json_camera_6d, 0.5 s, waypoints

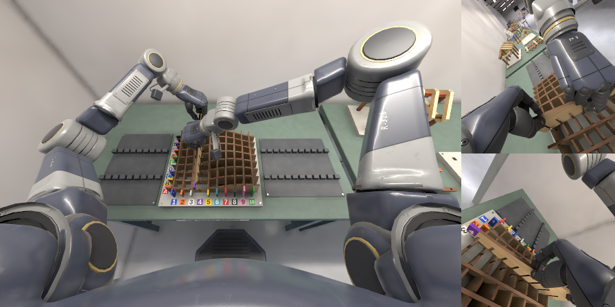R -128 -32 596, -3 29 96, -100 -2 -2, 1, tips 16 40 125, 24 55 125, 6 55 126, -10 43 56, -22 42 51. L -125 -139 628, 1 59 81, -100 0 1, 0, tips 16 -38 124, 17 -53 125, 7 -45 63, -10 -42 56, -22 -42 51. Base. Head 0 57. Camera 664, 0 -54 -84
{"right": {"position": [-0.128, -0.032, 0.596], "rotation": [-0.011, 0.958, -0.285, -1.000, -0.018, -0.022], "gripper": 0.001, "thumb": [0.016, 0.040, 0.125], "index": [0.024, 0.055, 0.125], "middle": [0.006, 0.055, 0.126], "ring": [-0.010, 0.043, 0.056], "little": [-0.022, 0.042, 0.051]}, "left": {"position": [-0.125, -0.139, 0.628], "rotation": [-0.007, 0.808, -0.589, -1.000, 0.001, 0.013], "gripper": 0.000, "thumb": [0.016, -0.038, 0.124], "index": [0.017, -0.053, 0.125], "middle": [0.007, -0.045, 0.063], "ring": [-0.010, -0.042, 0.056], "little": [-0.022, -0.042, 0.051]}, "base": [0.000, 0.000, 0.000], "head": [0.001, 1.000]}

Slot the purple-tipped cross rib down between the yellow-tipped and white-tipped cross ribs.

{"right": {"position": [-0.127, -0.010, 0.634], "rotation": [-0.012, 0.959, -0.284, -1.000, -0.018, -0.021], "gripper": 0.000, "thumb": [0.019, 0.062, 0.116], "index": [0.022, 0.044, 0.121], "middle": [0.005, 0.045, 0.121], "ring": [-0.010, 0.043, 0.056], "little": [-0.021, 0.042, 0.051]}, "left": {"position": [-0.126, -0.115, 0.667], "rotation": [-0.007, 0.808, -0.589, -1.000, -0.001, 0.011], "gripper": 0.000, "thumb": [0.017, -0.056, 0.116], "index": [0.020, -0.034, 0.117], "middle": [0.007, -0.045, 0.063], "ring": [-0.011, -0.042, 0.057], "little": [-0.021, -0.041, 0.051]}, "base": [0.000, 0.000, 0.000], "head": [0.001, 0.999]}
